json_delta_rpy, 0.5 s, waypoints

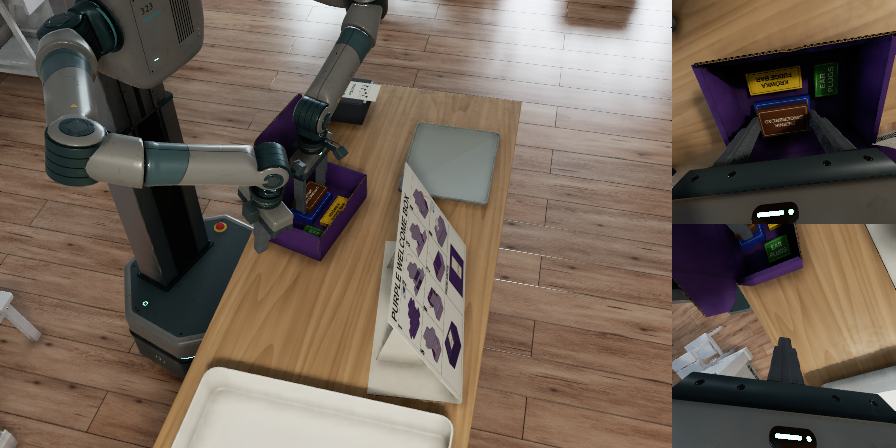R 593 -302 171, -21 -2 -98, 92 -34 -19, 0. L 523 -23 53, -9 0 -100, 8 -100 0, 89. Base. Camera 1325 -1055 1345, -39 55 -73, 84 54 -4

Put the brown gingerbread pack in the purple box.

{"right": {"position": {"x": -0.5, "y": -0.4, "z": 0.0}}, "left": {"position": {"x": -0.5, "y": -0.5, "z": -11.5}, "rotation": {"roll": -0.3, "pitch": -0.3, "yaw": 0.0}, "grip": 0.62}, "base": {"forward": 0.0, "left": -0.2, "turn_left": 0.0}}
